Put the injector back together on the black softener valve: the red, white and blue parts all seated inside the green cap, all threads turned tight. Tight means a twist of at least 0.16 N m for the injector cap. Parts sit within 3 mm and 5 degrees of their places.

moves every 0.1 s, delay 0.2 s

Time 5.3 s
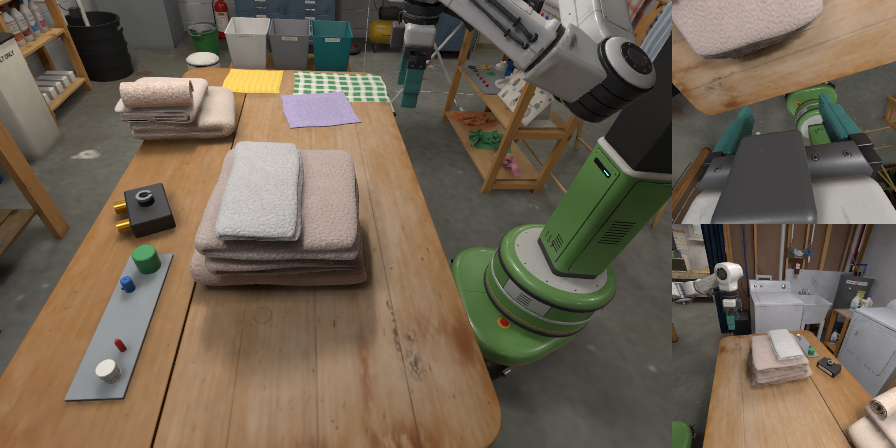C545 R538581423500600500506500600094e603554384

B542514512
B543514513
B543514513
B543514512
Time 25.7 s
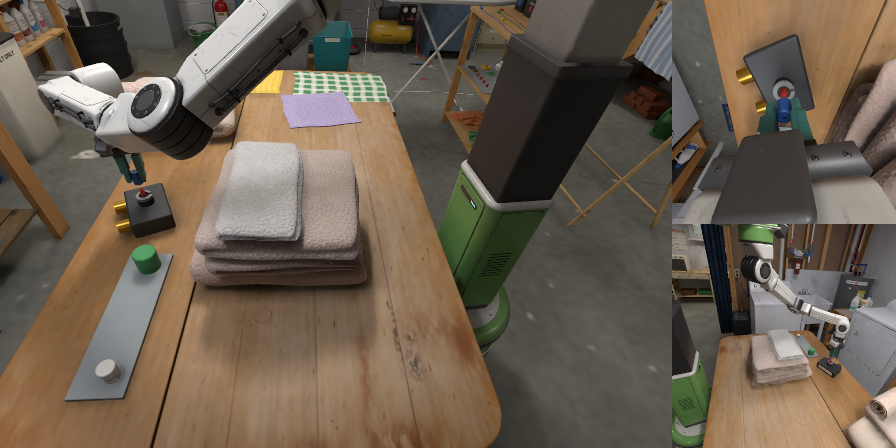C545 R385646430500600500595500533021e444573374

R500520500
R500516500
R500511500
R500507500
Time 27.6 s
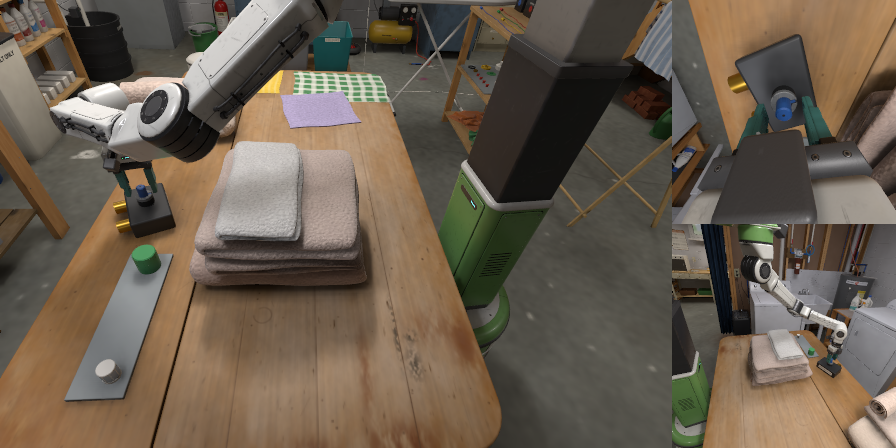C545 R385656430500600500595500533050e445576377

R510479457500488500500
R513490445500482500500
R513499439500478500500
R513503439500477500500
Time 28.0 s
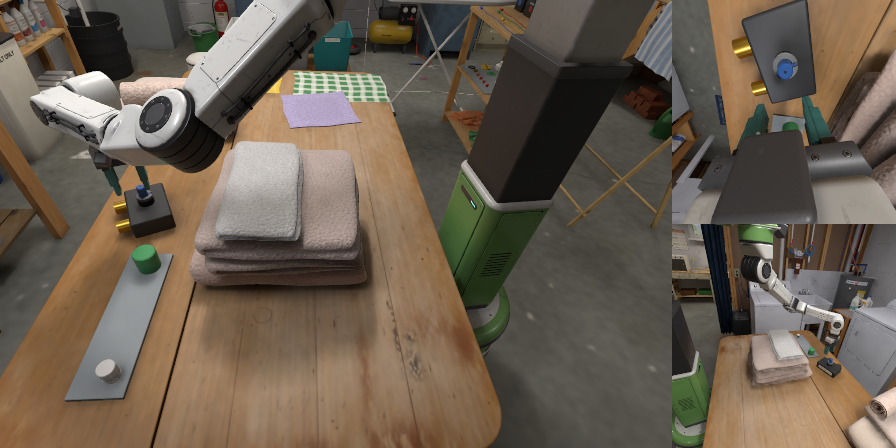C545 R387646420500600500591500541050e449573366

R514506439500477499500e536507477
R514505438500477499500e535506481
R514505438500477500500
R514505438500477500500
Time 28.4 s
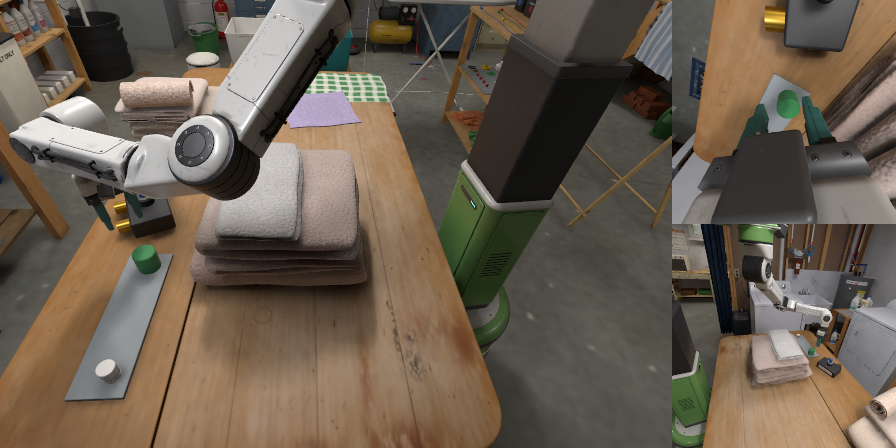C545 R392646394500600500573500568050e464575353

R513505438500477500500
R513505438499478500500
R514505438499478500500
R514505438500477500500
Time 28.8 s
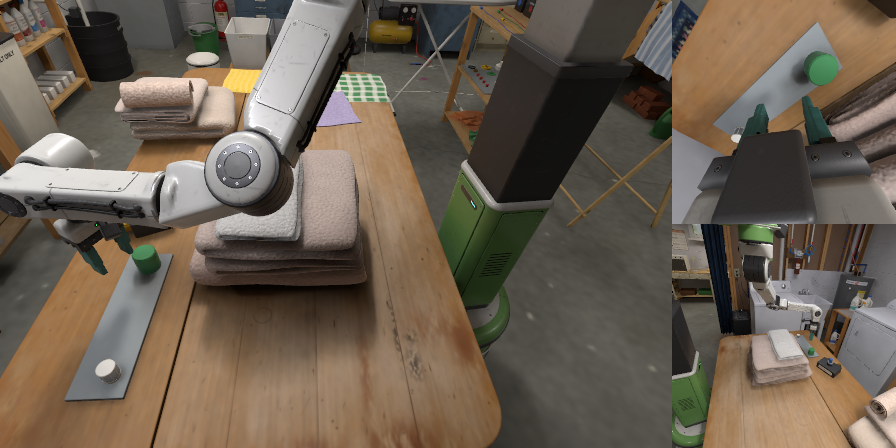C545 R398649364500600501542500591050e477577346

R513506438500477500500
R513507440500478500500
R512511447500482500500
R509514457499487500500
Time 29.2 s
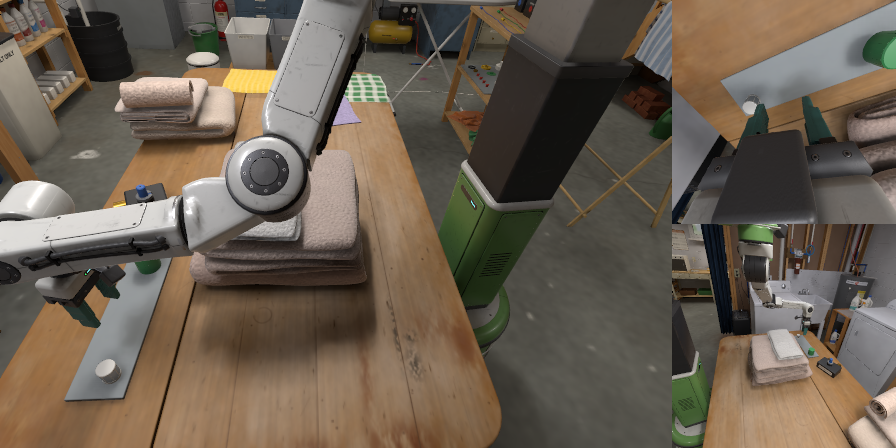C545 R404651337500600500509500600050e484575342

R505515473499493500500
R503514487
R501510495
R500505499
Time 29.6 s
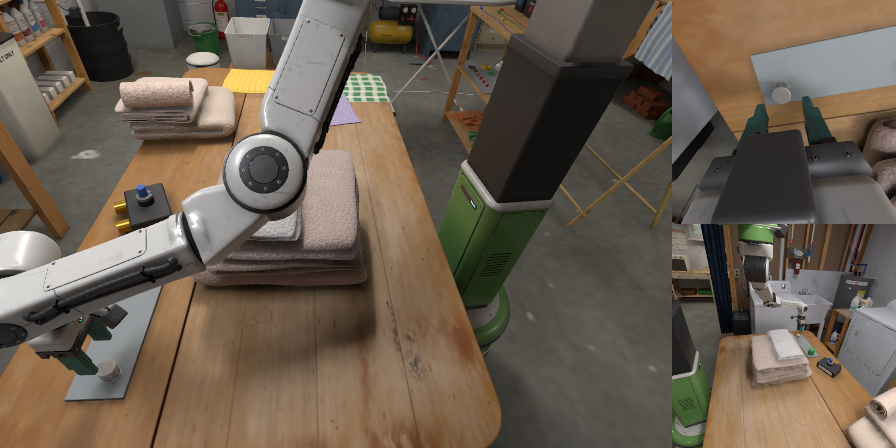C545 R407657322500600500493500600050e484574341

hold
hold
hold
R500506501
R500514501
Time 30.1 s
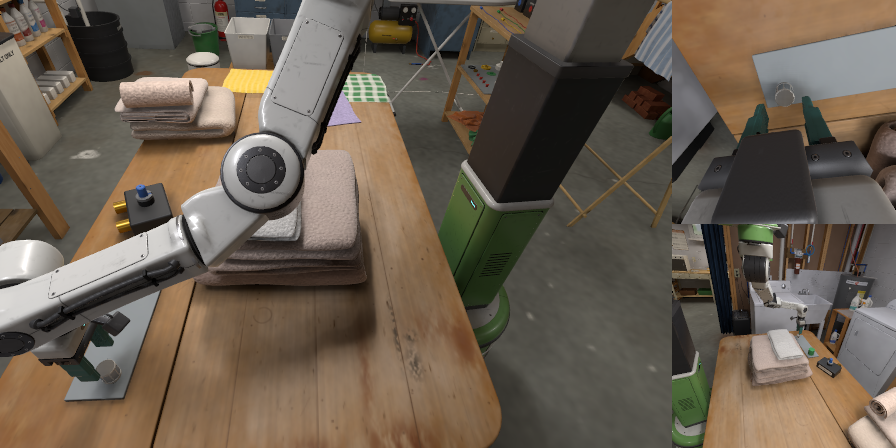C545 R407659320500600500493500600050e483574342

R499521500
R499524499
R500521500
R500514501
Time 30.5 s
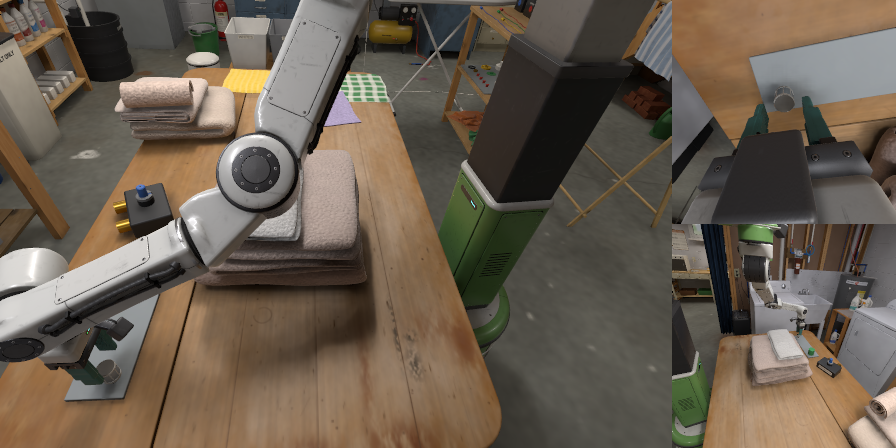C545 R407665321500600500493500600050e480575344

R500507500
hold
hold
hold
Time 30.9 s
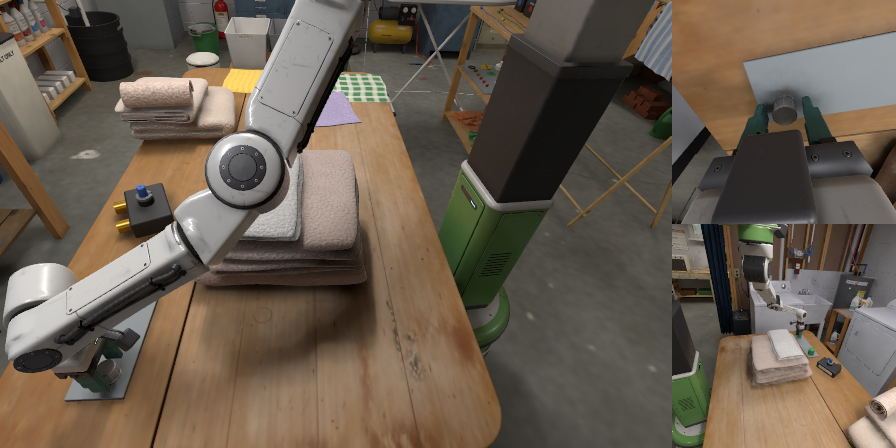C545 R407671321500600500493500600050e477576347

R501500500500500499478
hold
R500499500
hold
hold
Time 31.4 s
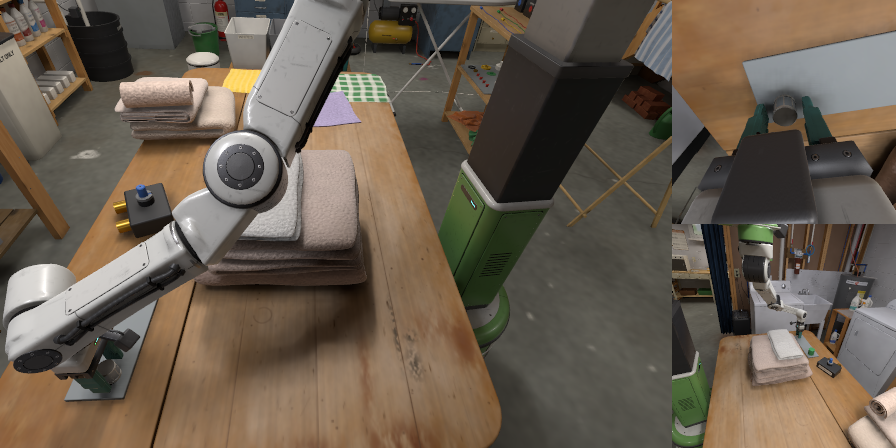C545 R407672321500600500493500600050e476576347

hold
R500495500
R500485500
R499472503
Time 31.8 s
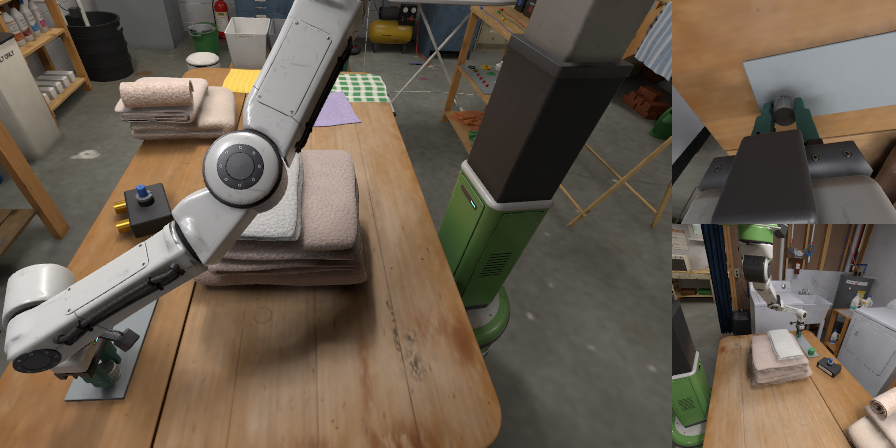C545 R407672321500600500493500600031e476576347

R498459508500499500500e520497489
R495455522500495500500e519499491
R492460540500489500500
R489471555500484500500
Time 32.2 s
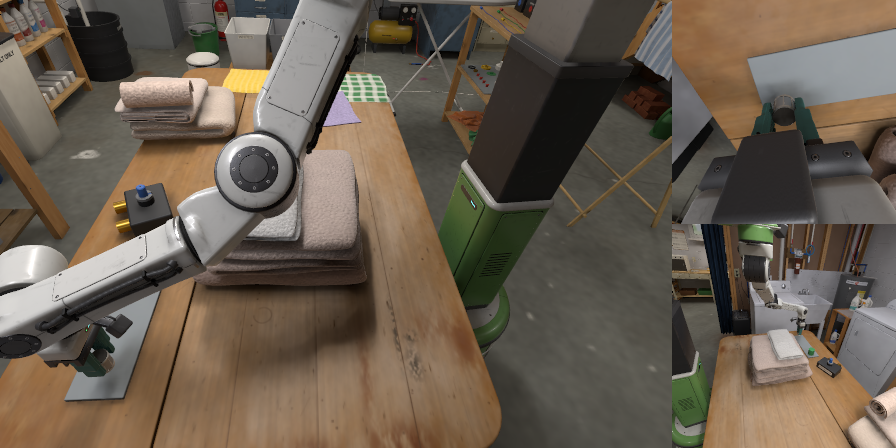C545 R406661322500600500493500600031e482575343

R487482562501480500500
R486489565501479499500
R486491566500480499500
R486492566500480500500
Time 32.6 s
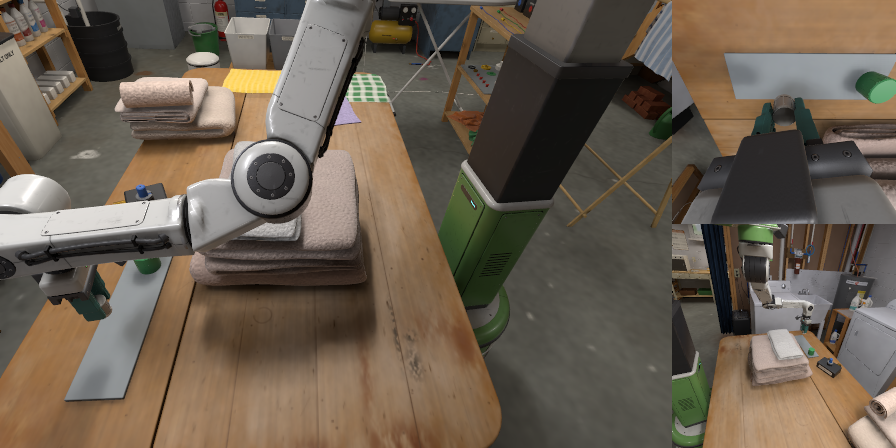C545 R402648343500600500471500596031e485577344

R486492565501479500500e481514525
R486492564501479500500
R486492565500479500500
R486492565500480500500
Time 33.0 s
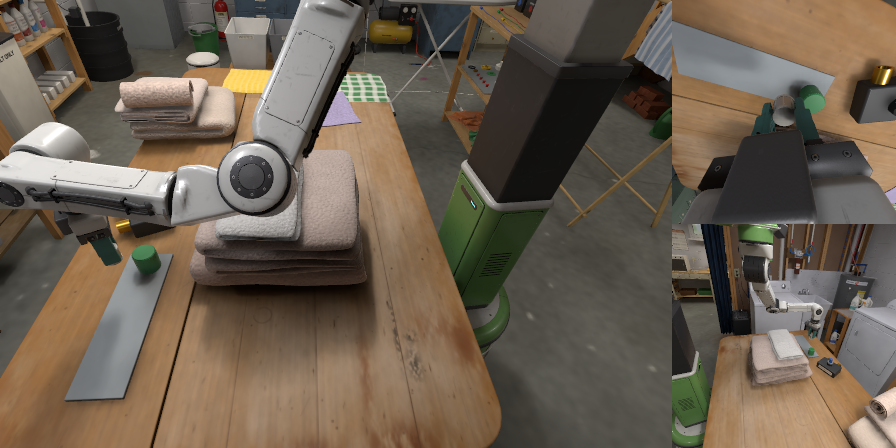C545 R397644371500600500444500583031e478583352

R486491565500480500500
R486492565500480500500
R486493565500480500500
R487497562501485500500e470495528
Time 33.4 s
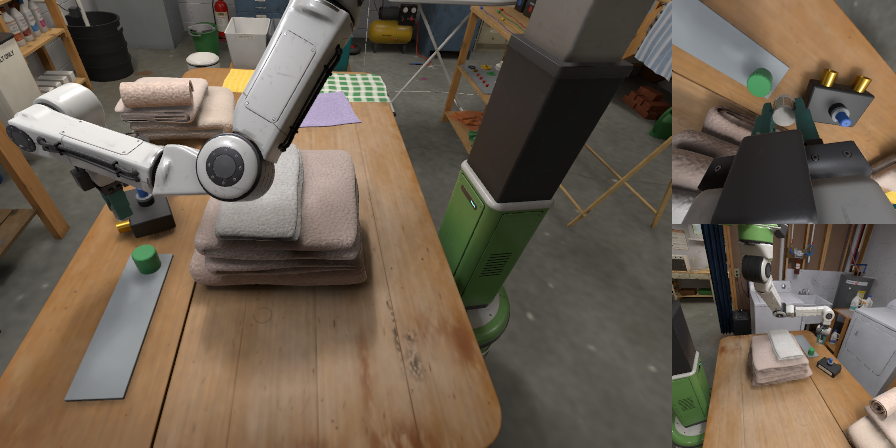C545 R391640398501600500422500563031e467586364

R489502555501492501500e472493524
R492507540500497501500e481496520
R496512522
R498512508
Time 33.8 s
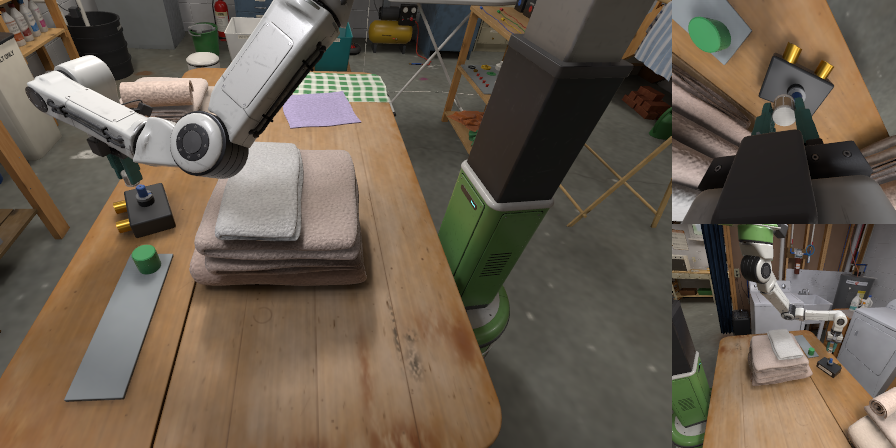C545 R386639425501600500410500544031e454584377

R499508502
R500503500
hold
hold
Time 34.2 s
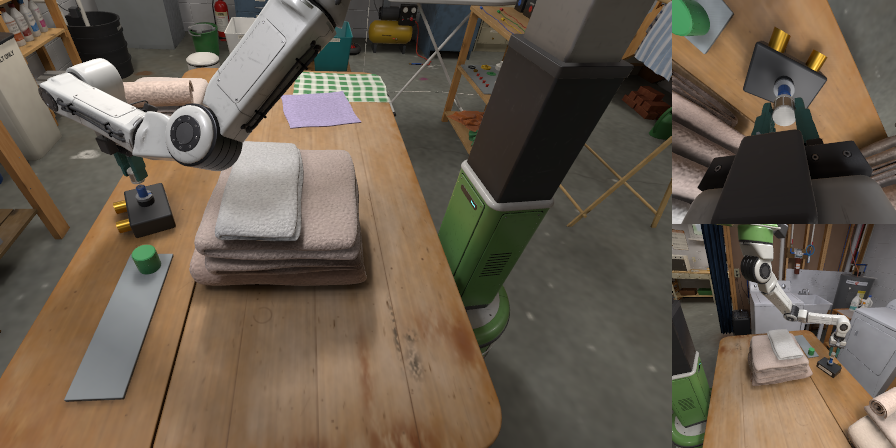C545 R385644431500600500410500544031e452585381

hold
R500508500
R500517499
R500522500
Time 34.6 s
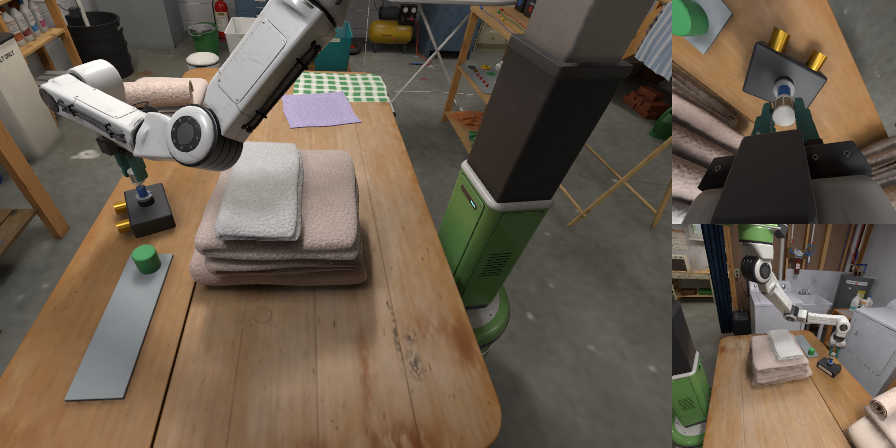C545 R385644431500600500410500544031e452585381

R500522500
R500518500
R500511500
R500504500
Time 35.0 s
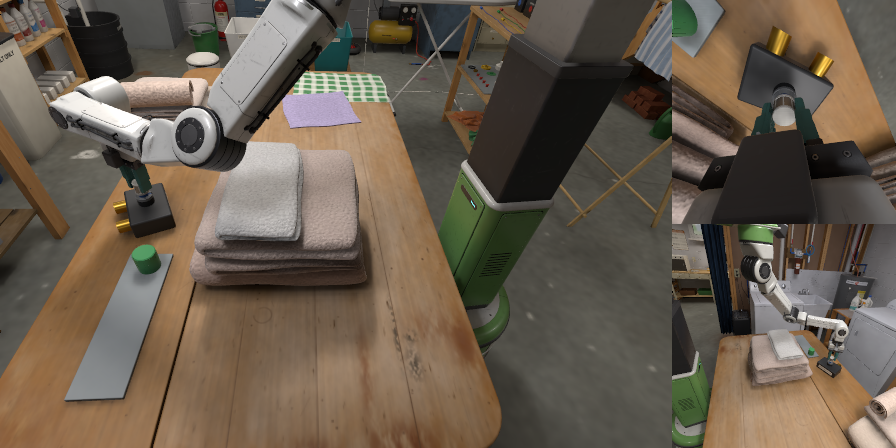C545 R385654430500600500410500544031e453586383

hold
hold
R500501500500500500537
R500500500
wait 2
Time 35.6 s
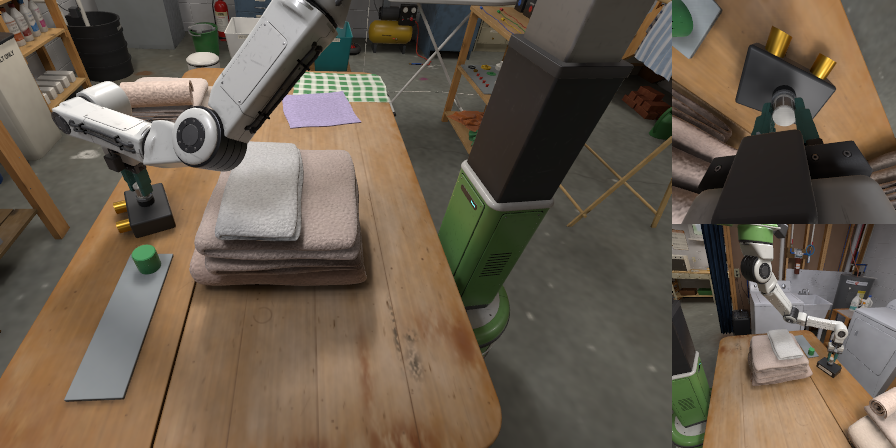C545 R385655430500600500410500544031e453587383

hold
R500497500
R500489500
R501481497
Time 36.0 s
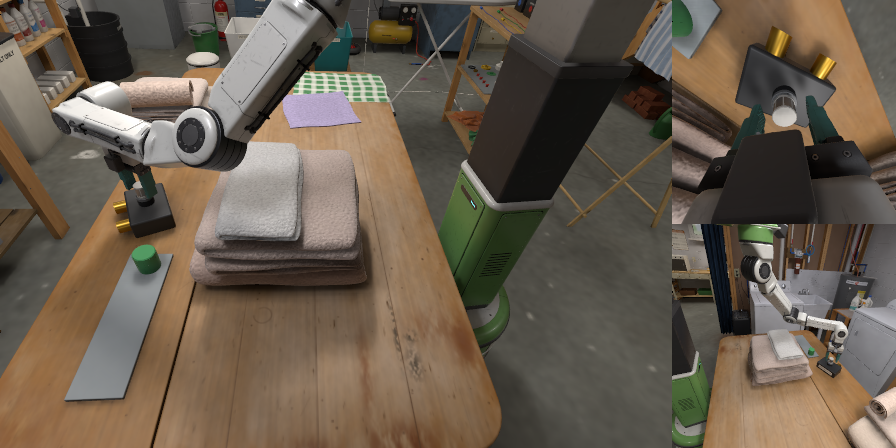C545 R385655430500600500410500544065e453587384

R506475485
R511474470
R517484453
R521499443e537509471
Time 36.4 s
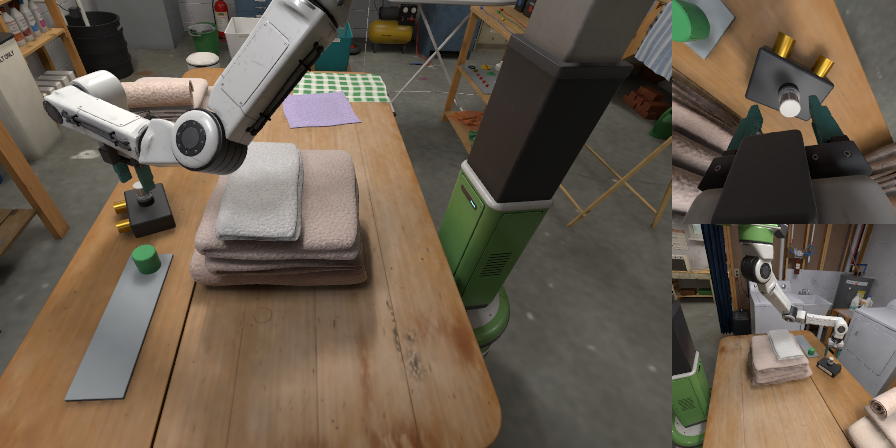C545 R386647426500600500410500544068e454586380

R523509439
R522513440
R520517446
R516520456
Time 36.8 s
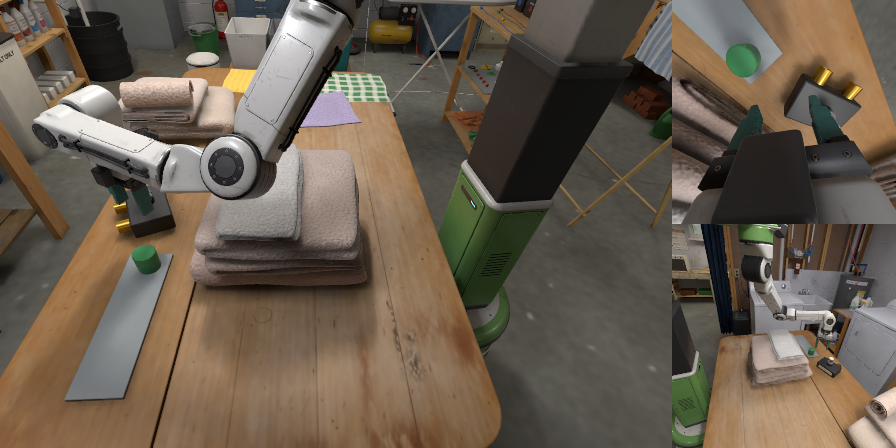C545 R395647402500600500410500544068e468589367

R511519472
R505516486
R502510495
R501505498
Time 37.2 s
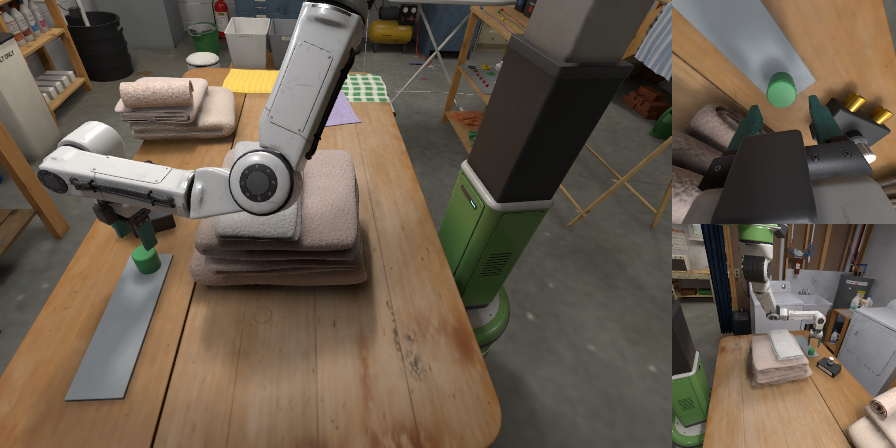C545 R400655386500600500410500544068e479591362

hold
hold
hold
R500506501
R500513500
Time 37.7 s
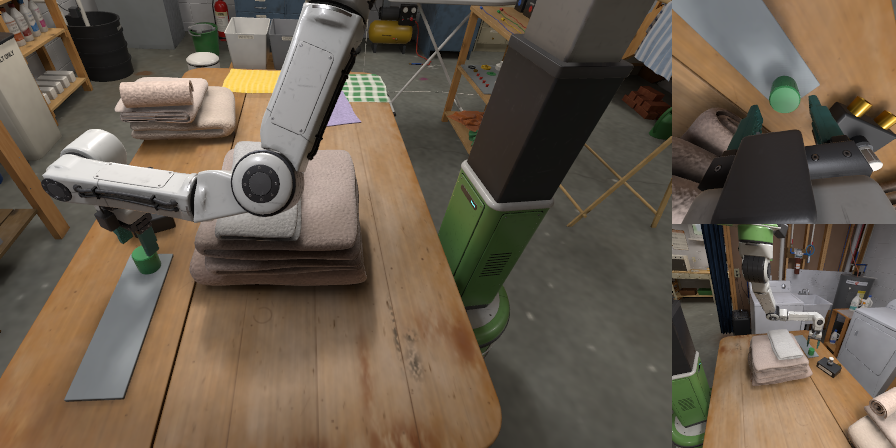C545 R401657385500600500410500544068e480591362

R500519500
R501522499
R501519500500500501500
R500513500
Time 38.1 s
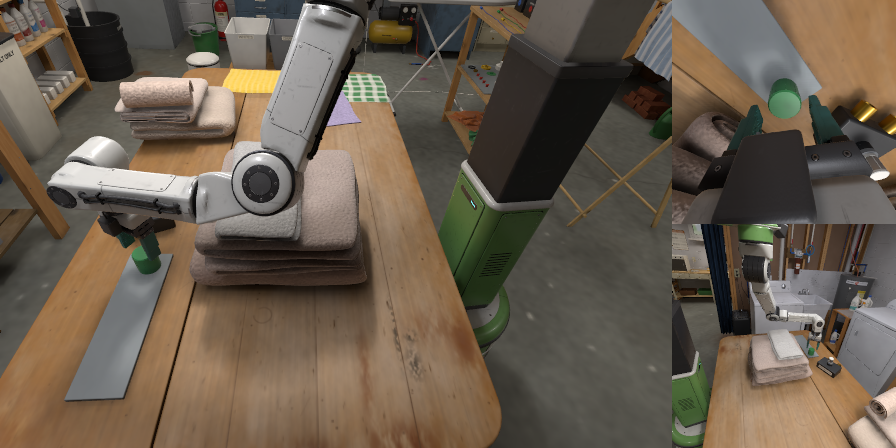C545 R401662385500600500410500544068e480592363

R500506500
hold
hold
hold
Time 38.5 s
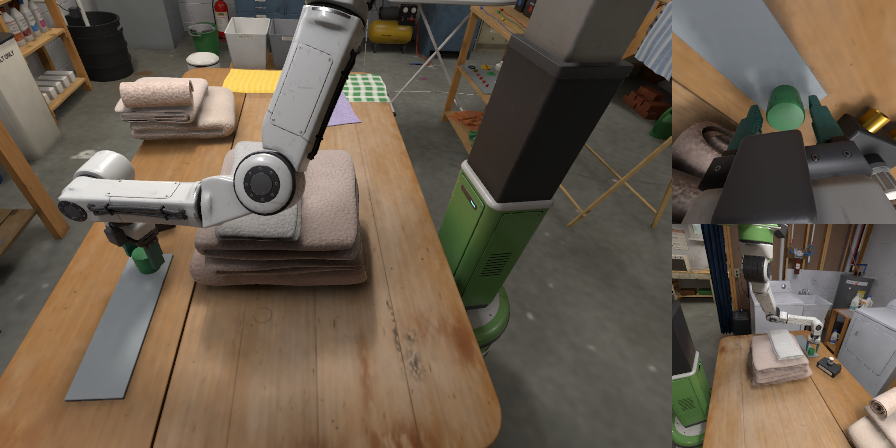C545 R401668385500600500410500544068e480593365

hold
R500500500500500500473
hold
hold
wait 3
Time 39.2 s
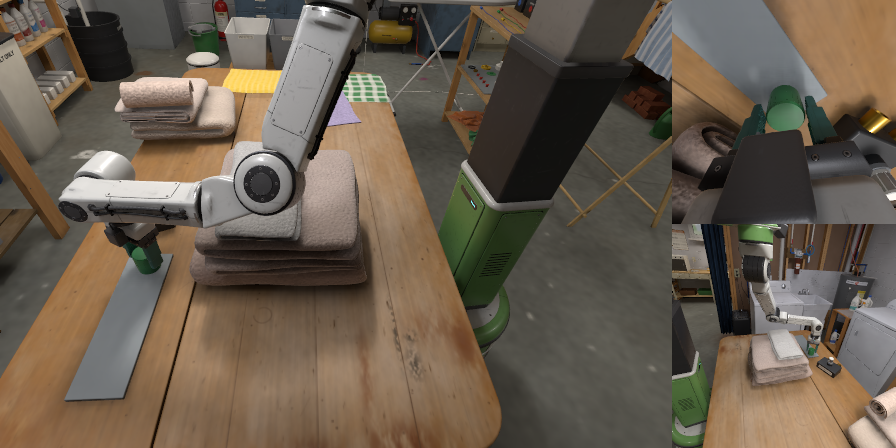C545 R401668385500600500410500544054e480593365

hold
hold
R500495501
R500487501500500500490
R498476505500495500500
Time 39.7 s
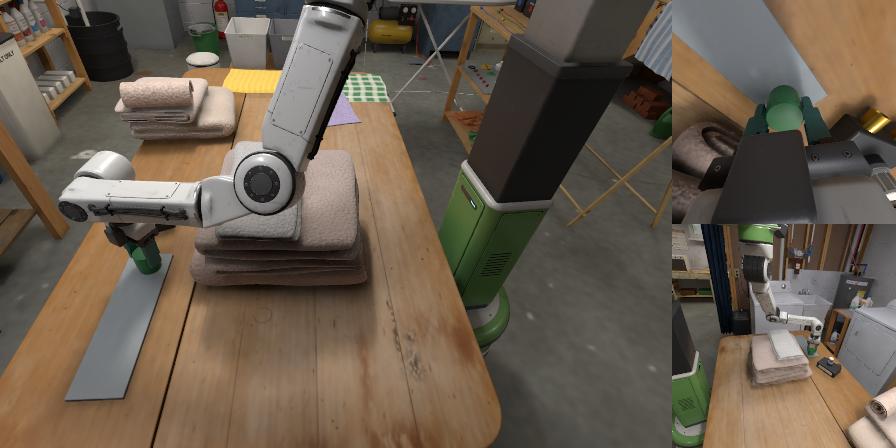C545 R401668385500600500410500544049e480593365

R495466512500487500500
R492461523500480500500
R488461535500474500500
R484464544500471499500
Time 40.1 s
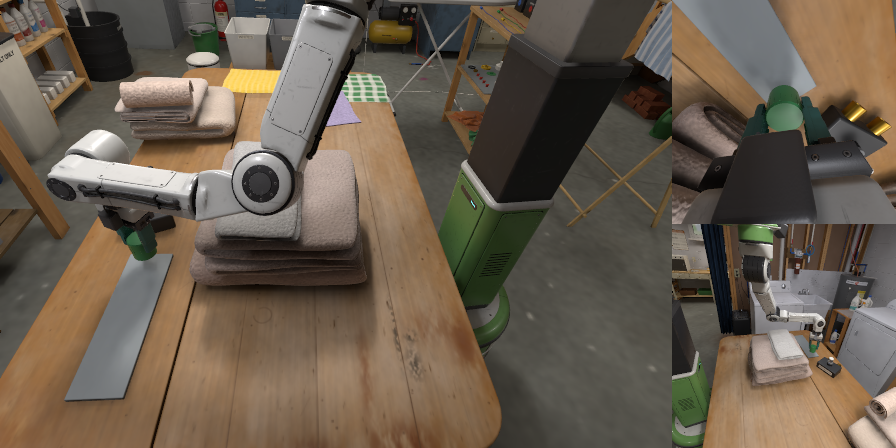C545 R399657389499600500405499532049e480593364

R482469549500470499500
R481473552500470500500e464489516
R481476553500469500500e460482512
R482481549500469500500e461479512
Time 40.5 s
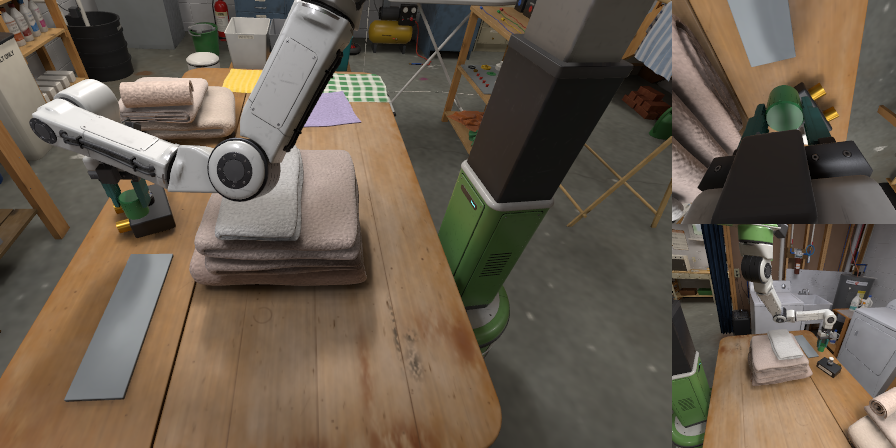C545 R393642408501600500400501491049e469592371

R484489544500469501500e469486519
R488498533500476501500
R494507518
R498510506501497500500
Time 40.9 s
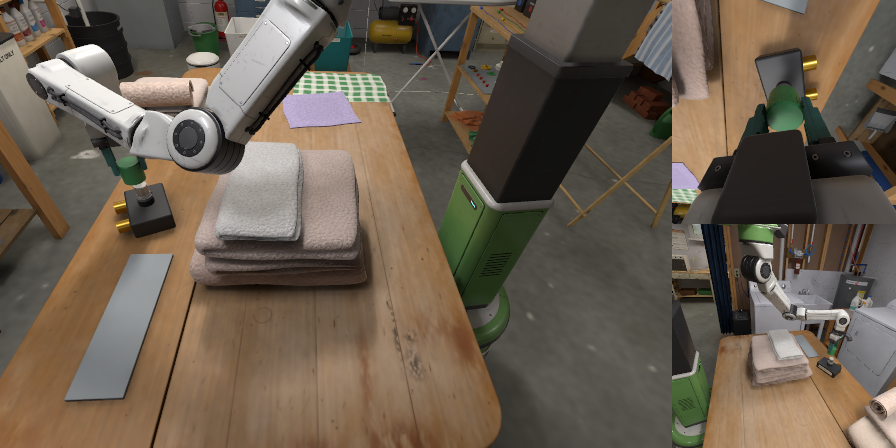C545 R386636428500600499414500449049e453584378

R500506501
R500502500
hold
hold
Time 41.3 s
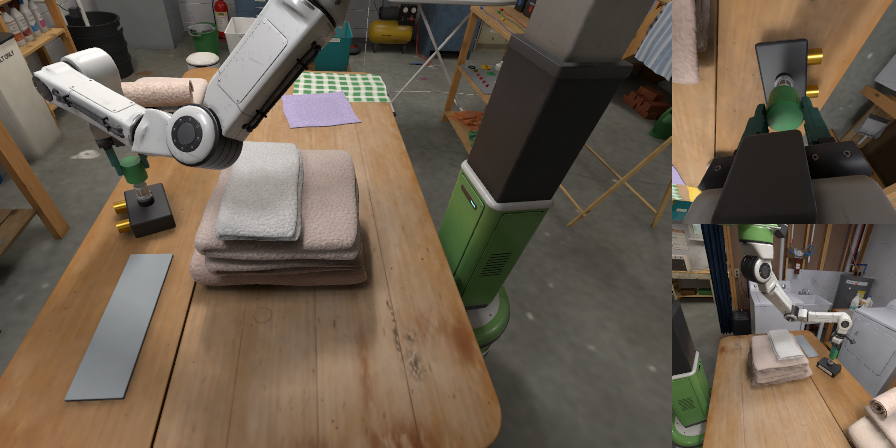C545 R385639431501600500417501444049e452585382

hold
R501507499
R501514499
R501521499500500501500
R500523500
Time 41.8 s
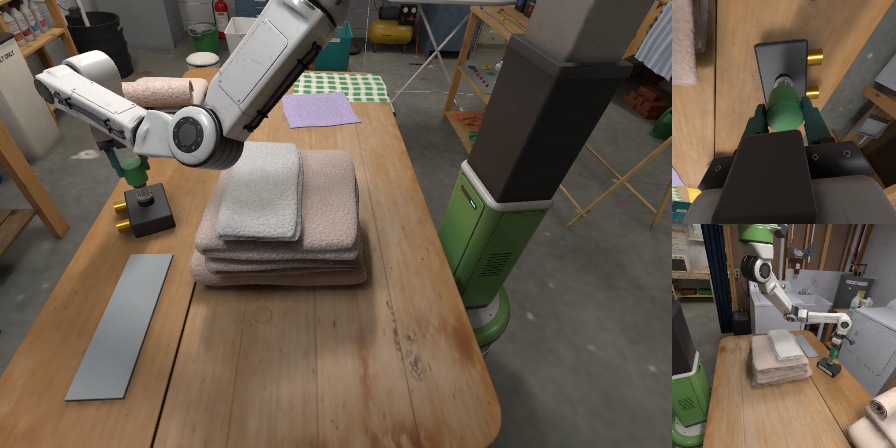C545 R385641430501600500417501444049e452585382

R500521500
R500516500
R501511500
R501507500
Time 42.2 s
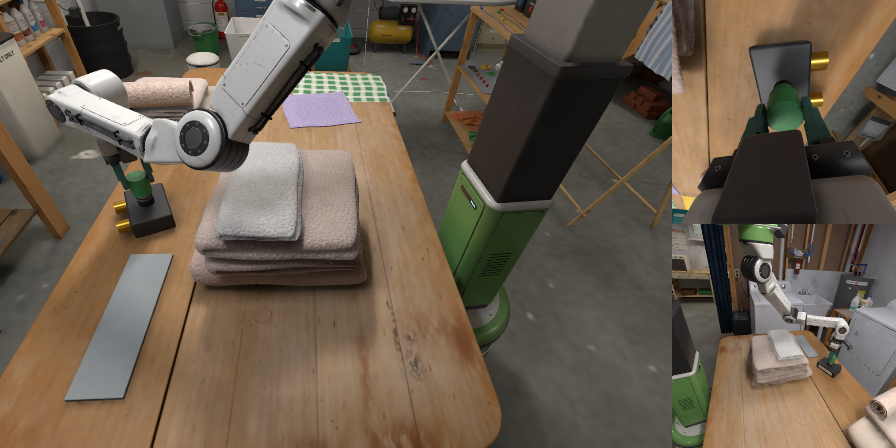C545 R385650430500600500417500444049e454587383

R500503500
hold
hold
R500501500500512500500
R500501500500526500500
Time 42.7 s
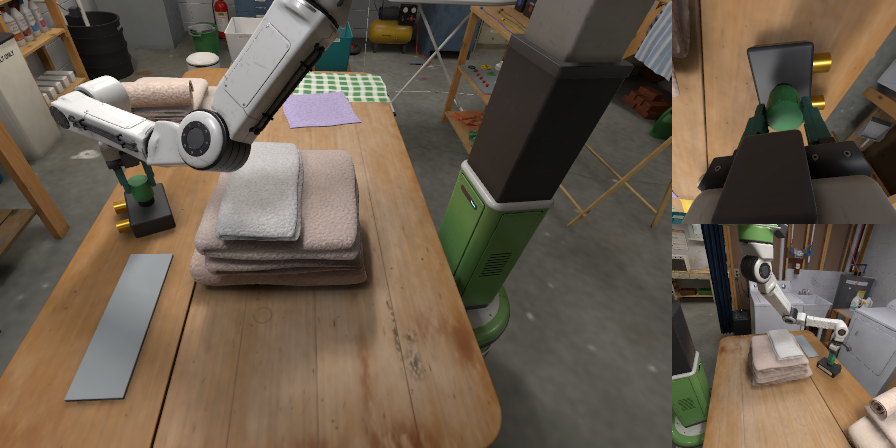C545 R385652430500600500417500444049e454588384

R500501500500539500500
R500501500500548500500
R500501500500553500500
R500501500500554500500
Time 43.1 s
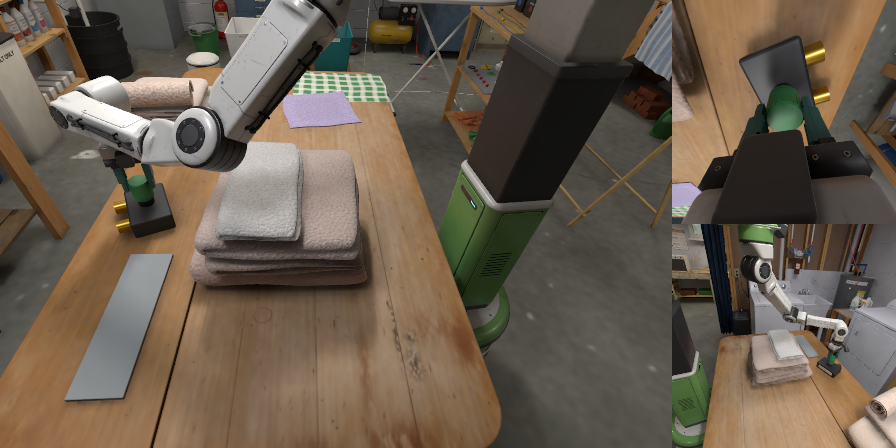C545 R385652430500600500403500474049e453586382

R500501501500554500500
R500501501500554500500
R500501501500554500500
R500501501500553500500
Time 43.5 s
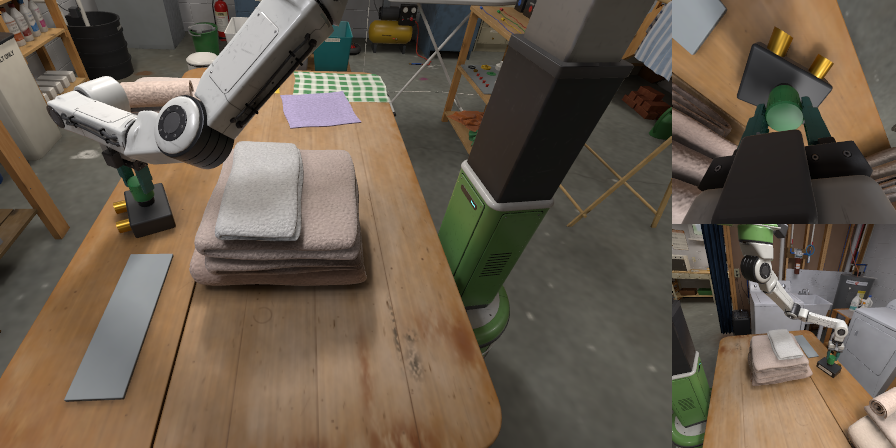C545 R385652430500600500413500550049e449580378

R500501501500553500500
R501501501500554501500
R501501501500554501500
R501501500500554500500e498497499
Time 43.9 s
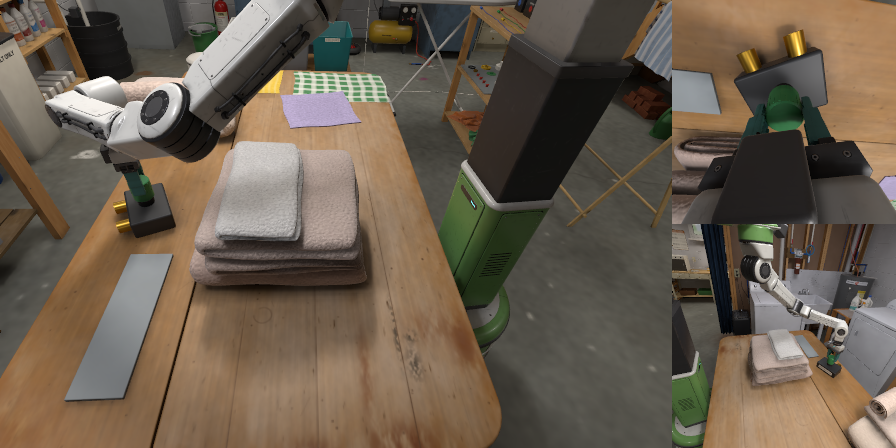C545 R385652430500600500474500596049e445575376

R501501500500554500500e500501501
R501501500500554500500e500500500
R501501500500553500500e500501501
R501501500500553500500e500501500
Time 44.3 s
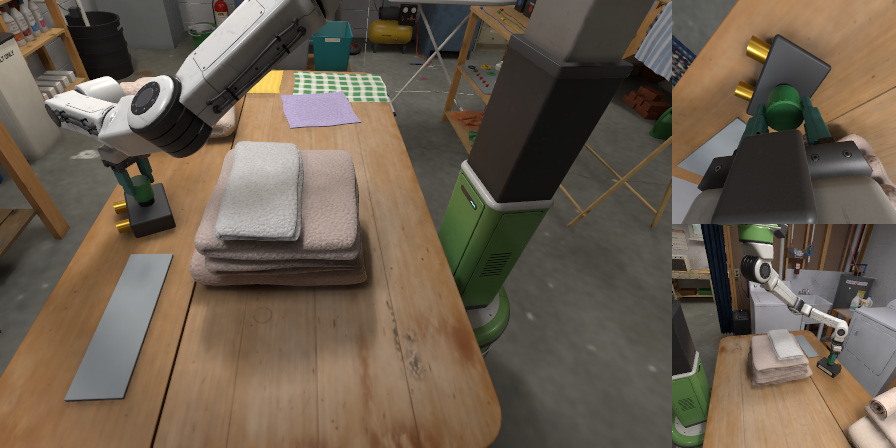C545 R385652431500600500550500586049e443573375

R501501500500554500500e501502501
R501501500500554500500
R501501500500554500500e501501500
R501501500500554500500
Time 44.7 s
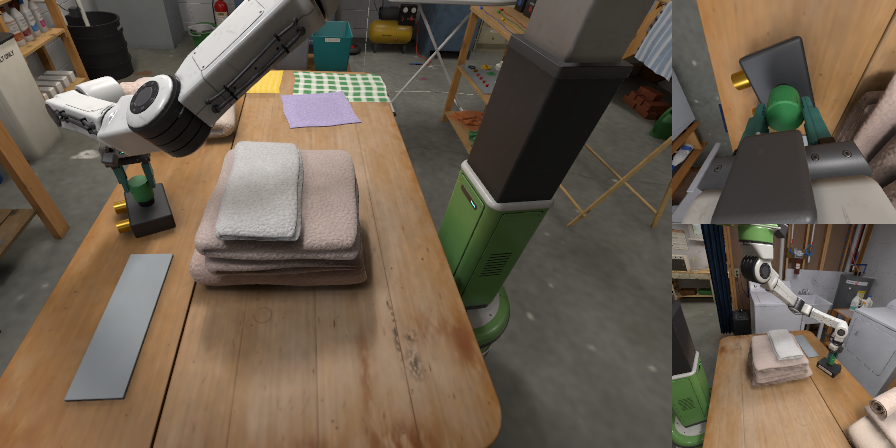C545 R385653431500600500597500525049e443573376

R501501499500553500500e502503501
R501501499500553500500e502502500
R500501499500554500500e503504501
R500501499500554500500
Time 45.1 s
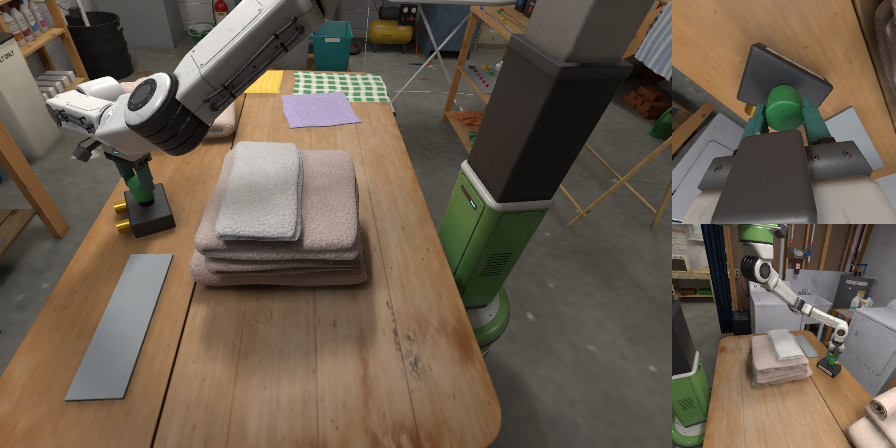C545 R385653431500600500586500449049e443572375

R500501499500553500500e500500500
R500501499500553500500e500501500
R500501499500554500500
R500501499500551500500
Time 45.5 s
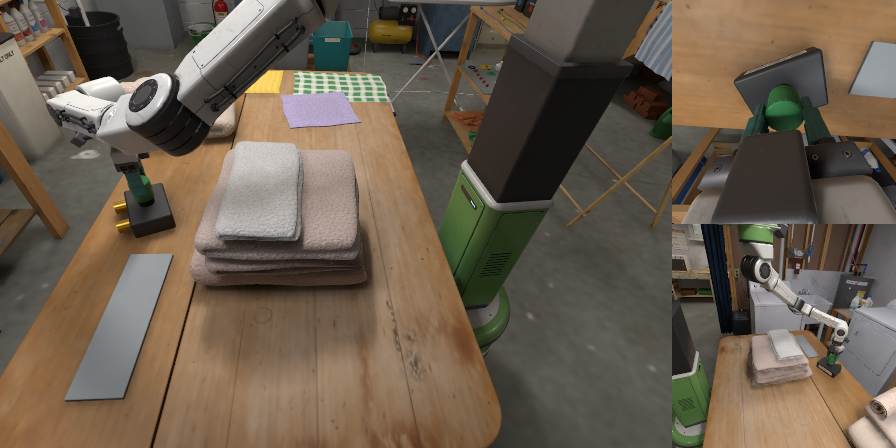C545 R385653431500600500525500403049e443572375

R500501500500538500500
R500501500500524500500e494491499
R500501501500517500500e486479498
R501501501500514500500e476463500
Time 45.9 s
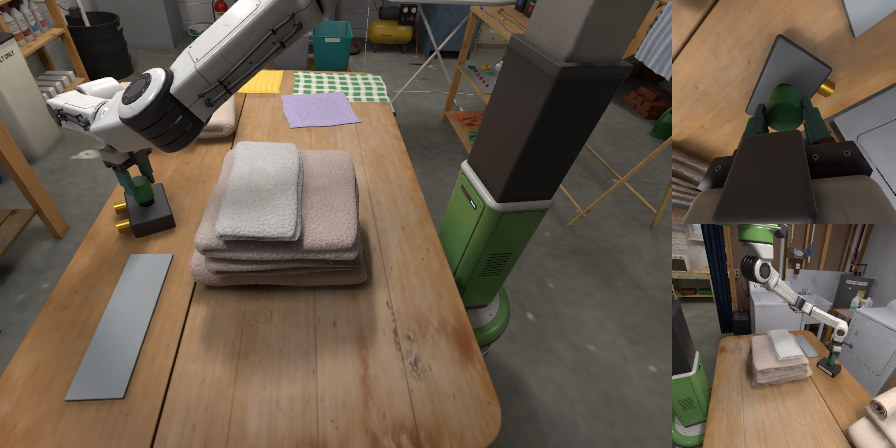C545 R385653430500600500457500410049e441569374

R501500500e482470500
Re493487501
hold
hold
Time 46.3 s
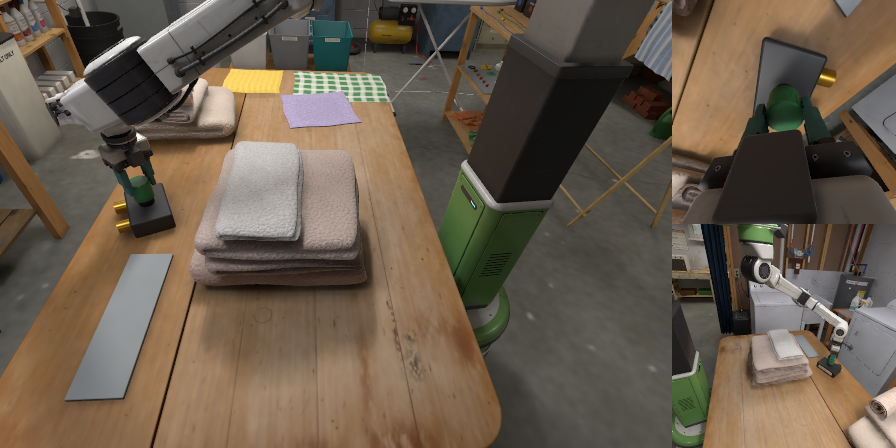C545 R385653430500600500441500420049e434558374

R500500500499500500511
R500499500
hold
R500499500500498500500
R500499501500488500500e507513499
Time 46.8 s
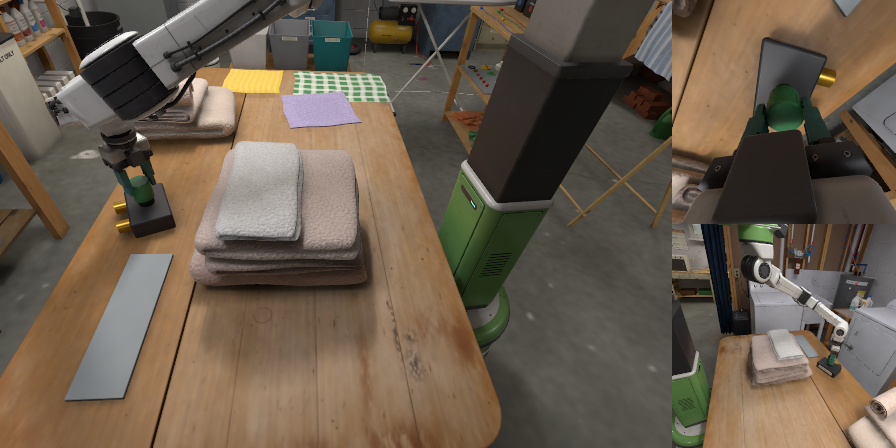C545 R385653430500600500440500420049e434558374

R499499501500475500500e515526499
R500500500500461500500e522536502
R500499500499451500500e520532505
R500500500499446500500e518528507
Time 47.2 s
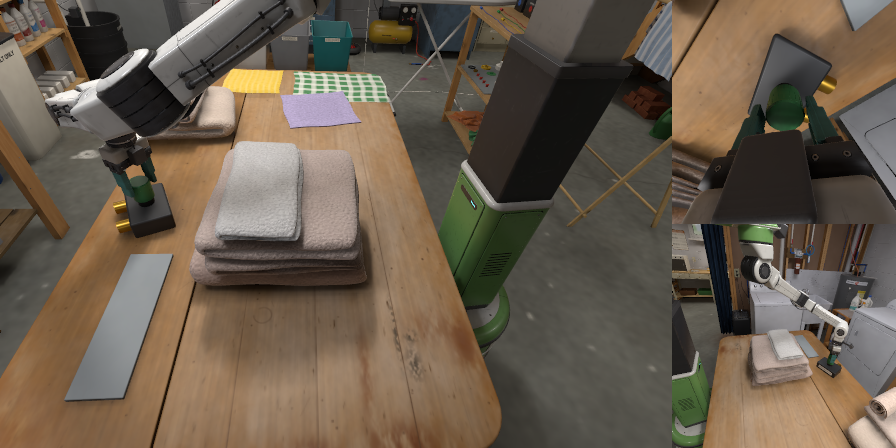C545 R385653431500600500462500407060e437563374

R500500500499445500500
R500500499500445500500
R500499500500445501500e510513505
R501500500500445500500
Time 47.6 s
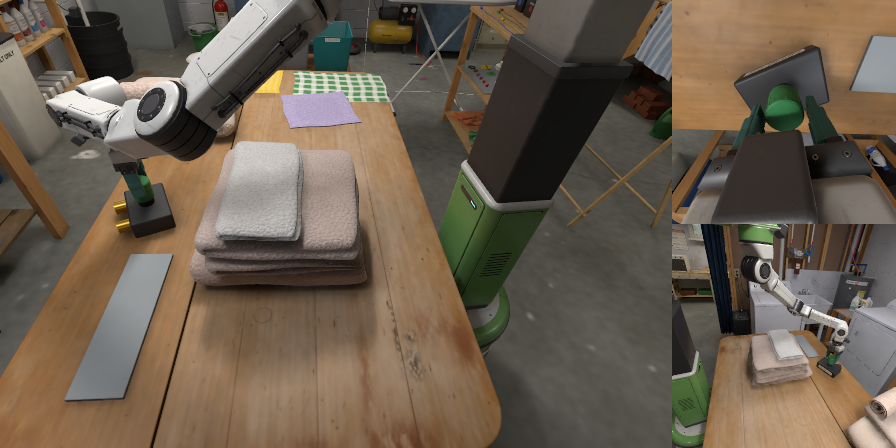C545 R385653430501600500539499408060e444575376

R500500500500445500500
R500500500499445500500
R500500501499445500500
R500500500500445500500
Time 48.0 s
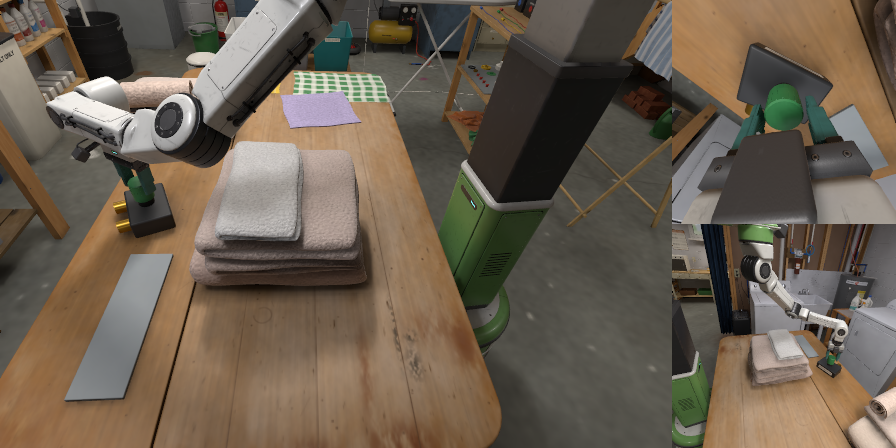C545 R385653430500600500594500465060e448580378

R500500500500446500500
R501500500500446500500
R500499501500445500500
R500499501500445500500e509513511
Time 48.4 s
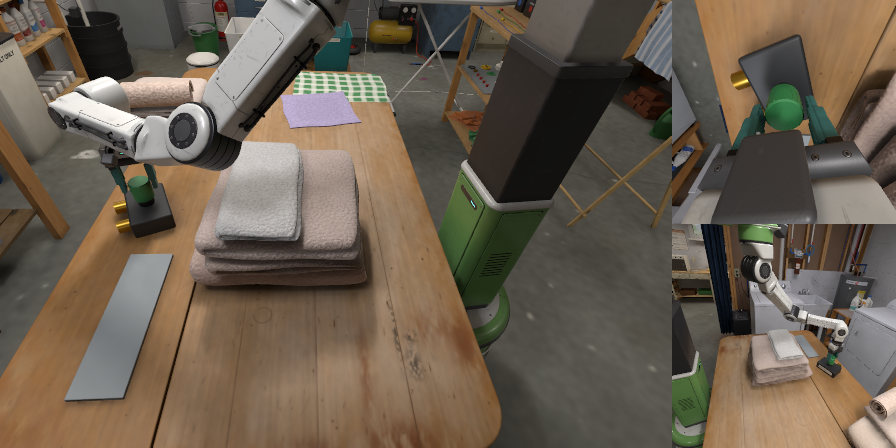C545 R385653430500600500594499534060e451584381

R500500500500445500500
R501500500500445500500e505506506
R500500500500445500500e500500501
R500500500500445500500e499499500
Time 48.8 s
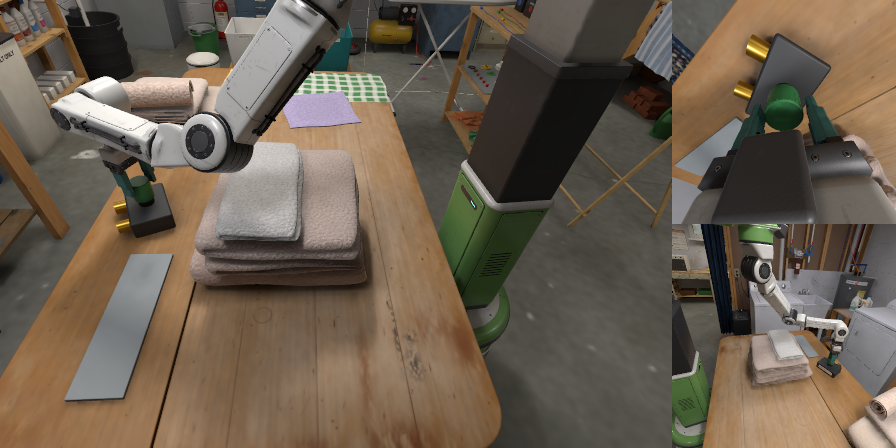C545 R385653430500600501531499595060e455589385

R500500500500445500500e499499499
R500499500500445500500e499499499
R500499500500445500500
R500500500500445500500e501501501
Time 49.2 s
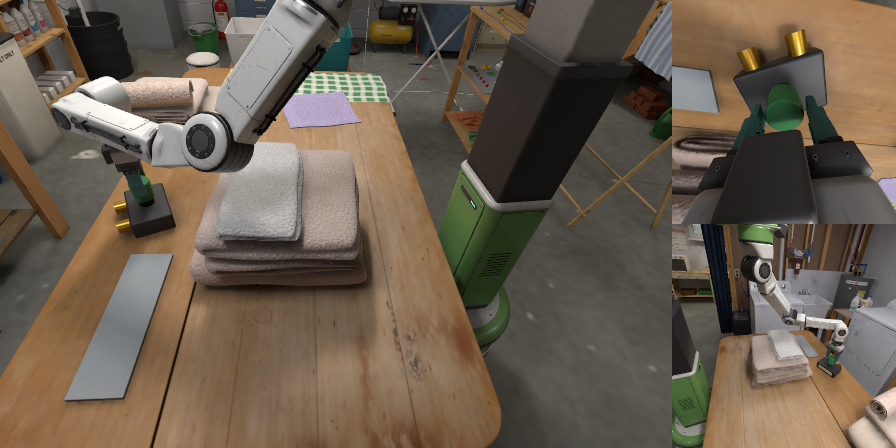C545 R385653431500600500452499588060e455589385

R500500500500446500500e499499499
R500499499500446500500e498498498
R500500500500445500500
R500500500500445500500e500500501
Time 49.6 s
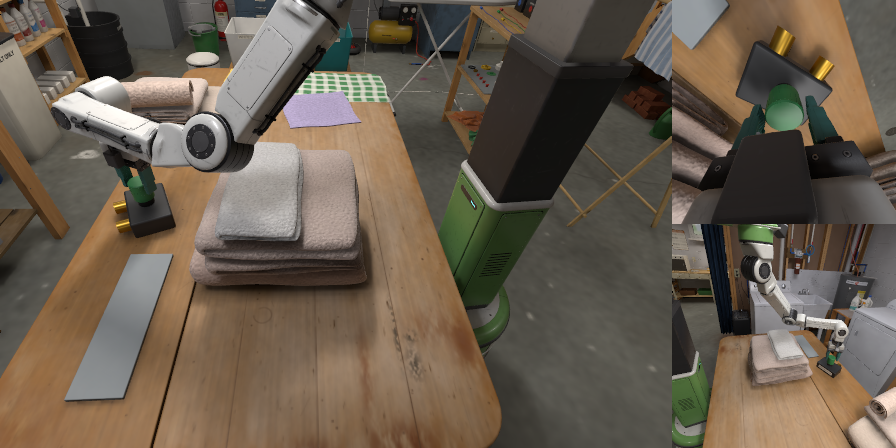C545 R385653430500600500404500527060e455589385

R501500501500445500500
R500499500500445500500
R501500501500447500500
R500499500500460500500
